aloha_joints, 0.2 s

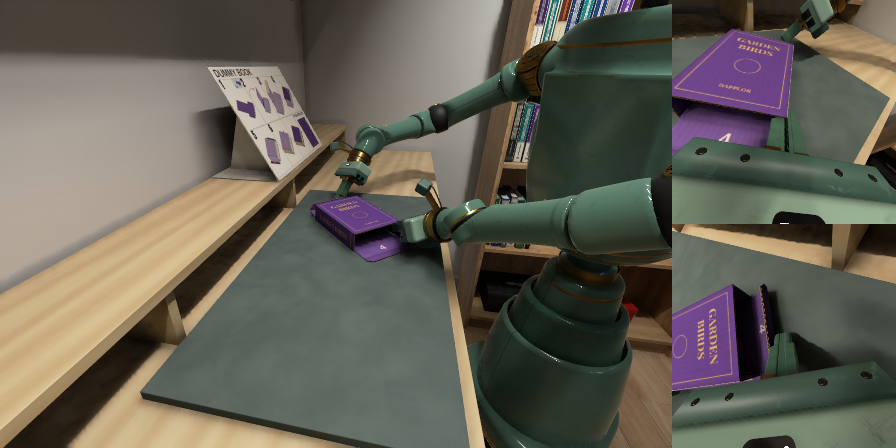R joints 51 50 -54 87 -125 52 -4, 607 -265 33, 54 39 -74, 35 -91 -23, 0. L joints 77 27 -108 95 -18 -7 -90, 493 -62 40, 32 -85 -42, -94 -35 -1, 2. Torso joints 313. Base. Camera 737 589 384, -13 -89 -44, -99 15 -1
[1.340, 0.468, -1.887, 1.654, -0.309, -0.130, -1.562, 0.02, 0.888, 0.868, -0.940, 1.524, -2.182, 0.901, -0.067, 0.00, 0.313, 0.000, 0.000, 0.000]

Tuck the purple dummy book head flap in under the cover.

[1.346, 0.465, -1.892, 1.650, -0.306, -0.122, -1.560, 0.00, 0.881, 0.868, -0.910, 1.504, -2.066, 0.912, -0.115, 0.00, 0.313, 0.000, 0.000, 0.000]
